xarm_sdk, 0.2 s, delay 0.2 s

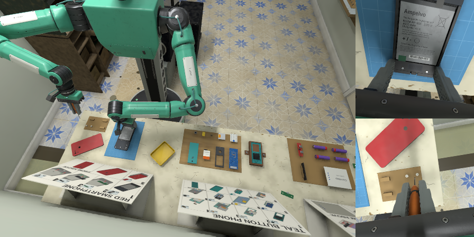R 476 -233 958, 33 0 -94, 0 -100 0, 15. L 458 13 839, -14 1 -99, -8 -100 0, 65. Base. Camera 877 368 1751, -48 -8 -88, -14 99 -2
right.set_servo_cartesian([476.4, -233.1, 958.5, 179.9, -19.5, 0.1])
right.set_gripper_position(113)
left.set_servo_cartesian([458.2, 13.4, 839.2, 180.0, 8.1, -4.8])
left.set_gripper_position(502)
base.move(0.0, 0.0, 0.0)

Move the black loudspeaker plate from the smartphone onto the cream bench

right.set_servo_cartesian([476.4, -233.2, 958.3, 179.9, -19.5, 0.1])
right.set_gripper_position(0)
left.set_servo_cartesian([457.6, 13.8, 842.4, 180.0, 8.1, -4.7])
left.set_gripper_position(465)
base.move(0.0, -0.1, 0.0)
